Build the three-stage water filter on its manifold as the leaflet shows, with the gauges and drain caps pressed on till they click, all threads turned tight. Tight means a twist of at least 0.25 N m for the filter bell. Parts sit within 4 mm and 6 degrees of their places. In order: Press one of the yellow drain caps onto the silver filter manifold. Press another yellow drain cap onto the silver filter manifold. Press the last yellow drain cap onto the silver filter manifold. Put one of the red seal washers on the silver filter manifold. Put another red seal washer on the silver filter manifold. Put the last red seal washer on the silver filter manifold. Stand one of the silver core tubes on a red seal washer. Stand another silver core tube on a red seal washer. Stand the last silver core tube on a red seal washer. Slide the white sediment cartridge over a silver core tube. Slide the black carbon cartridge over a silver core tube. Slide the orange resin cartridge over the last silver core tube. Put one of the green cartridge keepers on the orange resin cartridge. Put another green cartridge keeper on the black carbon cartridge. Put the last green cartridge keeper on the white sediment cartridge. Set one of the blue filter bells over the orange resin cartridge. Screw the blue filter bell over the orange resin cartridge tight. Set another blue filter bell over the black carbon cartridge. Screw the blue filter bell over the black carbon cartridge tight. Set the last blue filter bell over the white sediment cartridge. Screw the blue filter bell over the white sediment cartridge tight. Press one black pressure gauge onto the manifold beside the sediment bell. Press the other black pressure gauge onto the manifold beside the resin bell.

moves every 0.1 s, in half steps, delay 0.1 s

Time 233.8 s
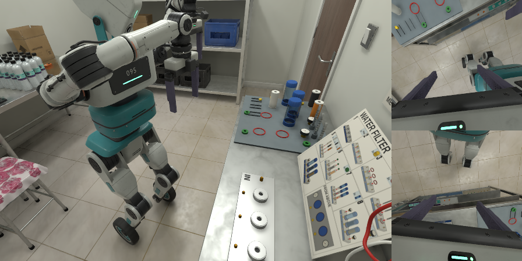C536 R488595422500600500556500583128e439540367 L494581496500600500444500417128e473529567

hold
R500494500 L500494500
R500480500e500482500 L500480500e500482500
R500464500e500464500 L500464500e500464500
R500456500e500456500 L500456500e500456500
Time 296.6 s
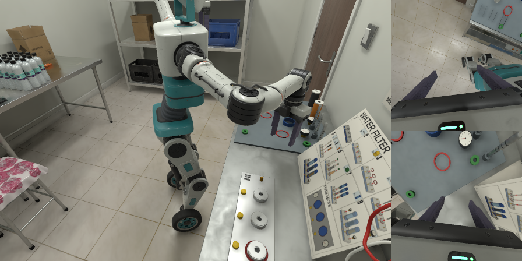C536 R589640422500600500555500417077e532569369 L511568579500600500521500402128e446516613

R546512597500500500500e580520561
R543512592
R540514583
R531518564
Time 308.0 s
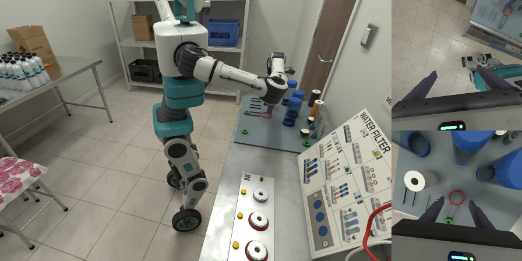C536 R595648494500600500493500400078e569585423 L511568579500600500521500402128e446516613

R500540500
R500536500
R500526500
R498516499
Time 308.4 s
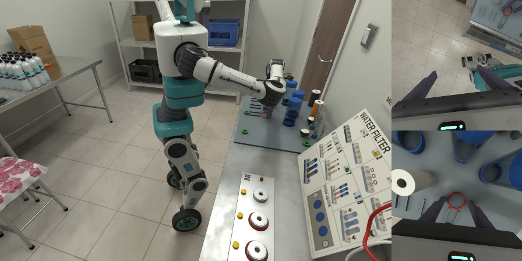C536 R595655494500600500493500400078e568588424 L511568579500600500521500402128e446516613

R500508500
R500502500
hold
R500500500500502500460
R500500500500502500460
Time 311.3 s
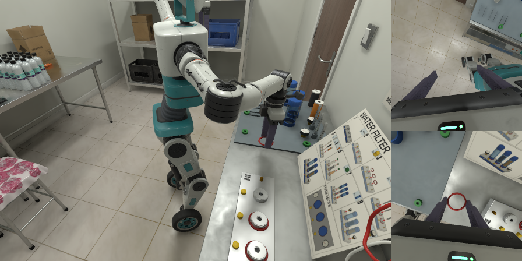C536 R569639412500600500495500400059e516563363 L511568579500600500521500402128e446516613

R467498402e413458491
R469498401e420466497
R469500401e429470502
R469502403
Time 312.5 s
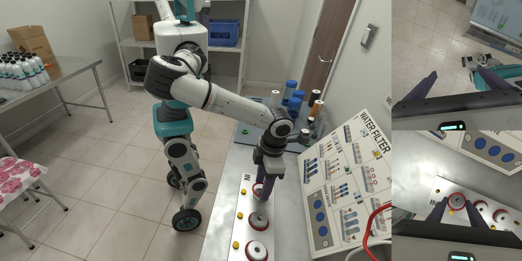C536 R551644358500600500496500400059e483546363 L511568579500600500521500402128e446516613

hold
hold
R500502500
R501506498
hold
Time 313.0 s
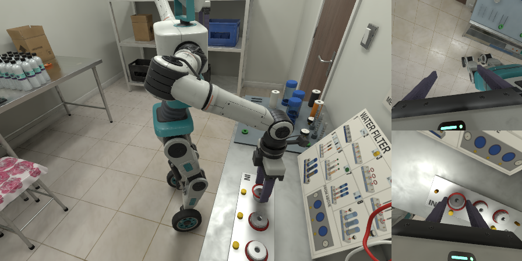C536 R551645358500600500496500400059e483546363 L511568579500600500521500402128e446516613

R500502500
hold
hold
R500508500
R500516500e501510498
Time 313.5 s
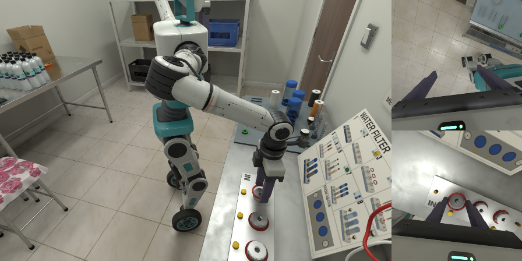C536 R551645358500600500496500400059e484546363 L511568579500600500521500402128e446516613

R500518500
R502518501
R500518500
R500516500
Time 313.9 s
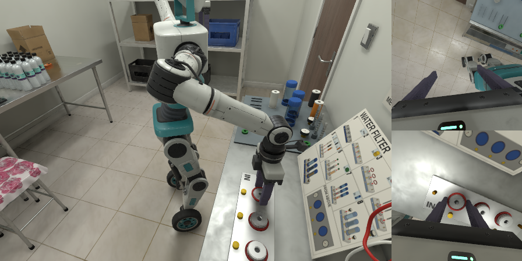C536 R551649358500600500496500400059e485548362 L511568579500600500521500402128e446516613

R500510500
hold
hold
R500500500500500500514
hold
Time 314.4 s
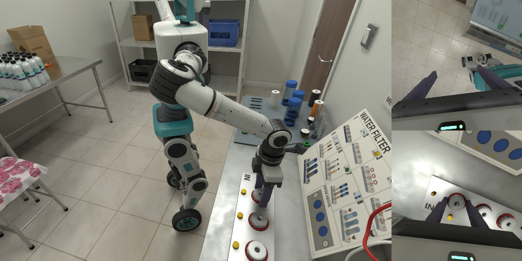C536 R552651358500600500496500400059e486548362 L511568579500600500521500402128e446516613

hold
hold
R500498500
R501480502
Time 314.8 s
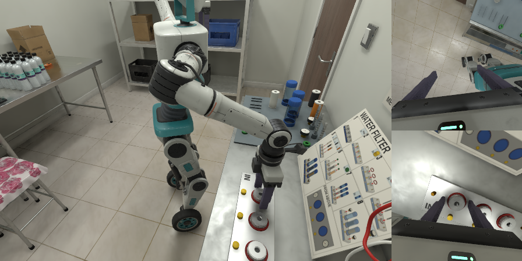C536 R552651358500600500496500400073e486548362 L511568579500600500521500402128e446516613

R504458507
R516438524
R530428540500500500461
R542432556501500498500
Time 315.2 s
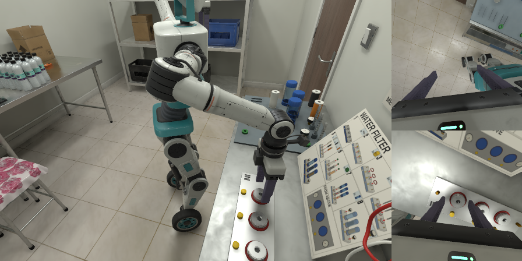C536 R553643360500600500496500400073e484547363 L511568579500600500521500402128e446516613

R551444567
R560456572e547526489
R564462571501500498500e559532491
R568466573501502496500e569536493
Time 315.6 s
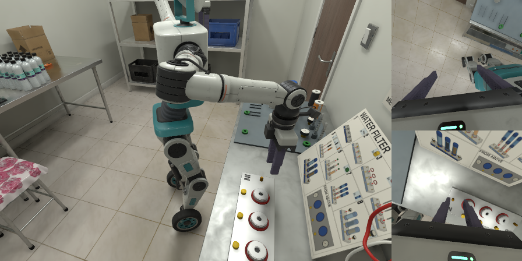C536 R564630374501600499496499400034e490549361 L511568579500600500521500402128e446516613

R568472573
R573476570501502496500
R576478569
R578478567501500496500
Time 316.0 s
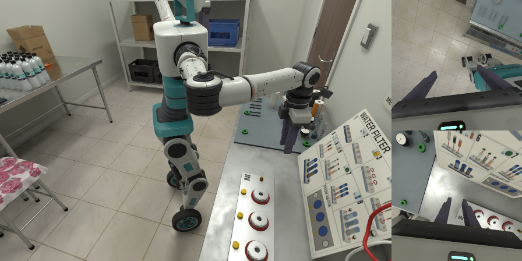C536 R579623390503600500494500400034e507557361 L511568579500600500521500402128e446516613

R579482563499500496500
R582484560499502496500
R585482559499502496500
R585484557
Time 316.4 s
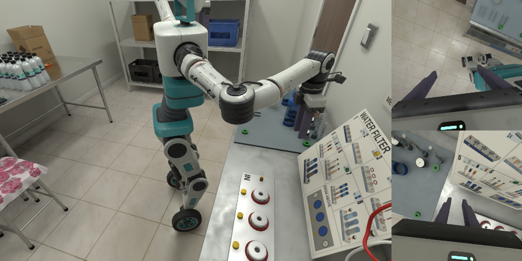C536 R596619404506600500494500400034e529567367 L511568579500600500521500402128e446516613

R588486555499500496500e581510556
R589488552
R590490548499502496500
R584498542499502496500
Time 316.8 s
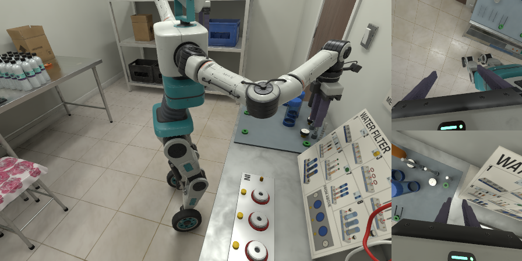C536 R615615416507600500493500400034e548570381 L511568579500600500521500402128e446516613

R572504532499500496500
R549514519
R526520510
R510516503
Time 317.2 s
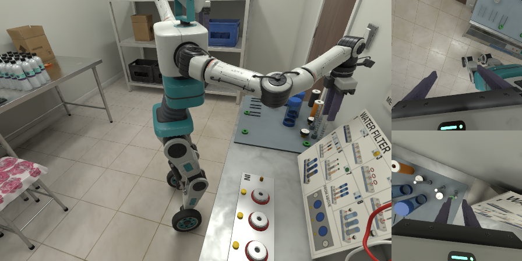C536 R630616424508600499492500400034e559570393 L511568579500600500521500402128e446516613

hold
R501502498
hold
R501504498
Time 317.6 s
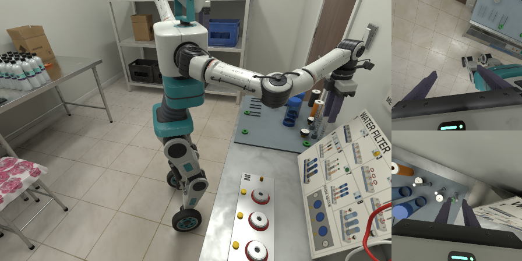C536 R632618424509600499492500400034e560570394 L511568579500600500521500402128e446516613

R501518498
R501536498
R501552498
R500556500
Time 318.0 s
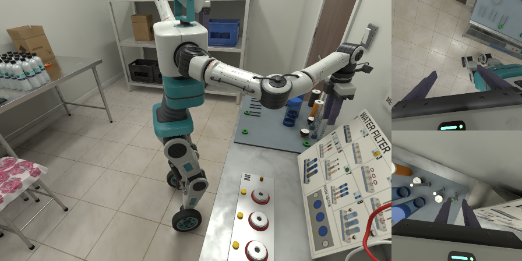C536 R632622424509600499492500400034e559572394 L511568579500600500521500402128e446516613

R500546500
R500530500
R498516499
hold
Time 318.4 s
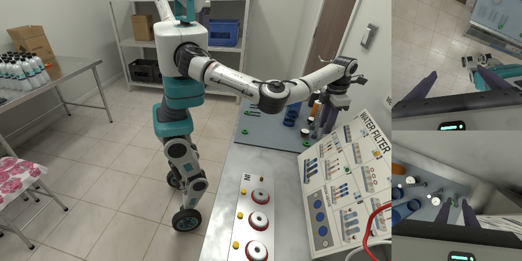C536 R632632424509600499492500400034e558576393 L511568579500600500521500402128e446516613

hold
R499500502500500500466
hold
hold
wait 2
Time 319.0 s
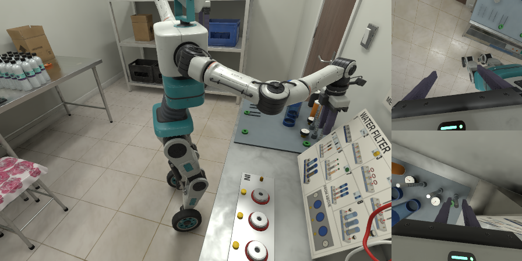C536 R632633424509600499492500400034e558576393 L511568579500600500521500402128e446516613

hold
R502496501
R502480501
R500460500
